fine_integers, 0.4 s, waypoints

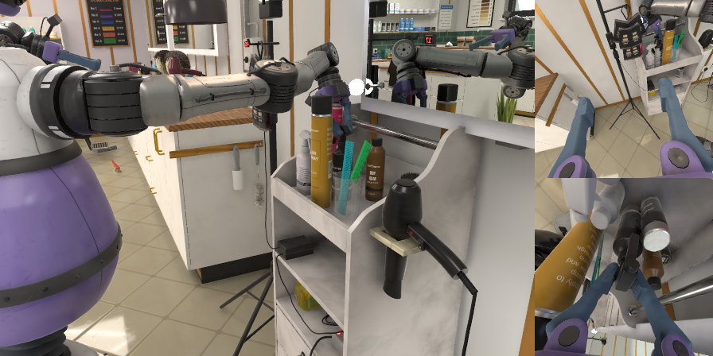R 568 -573 1008, -30 -32 -90, 72 -69 0, 17. L 436 84 1197, 55 -76 -35, -81 -58 1, 100. Camera -551 -704 1246, 91 28 -31, 29 -96 -3
56842,-57308,100751,26684,11316,-6124,1731,43636,8360,119709,19845,-10108,13669,10000

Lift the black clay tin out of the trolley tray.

56855,-57269,100681,26708,11337,-6172,4142,43606,8366,119707,19841,-10109,13671,10000
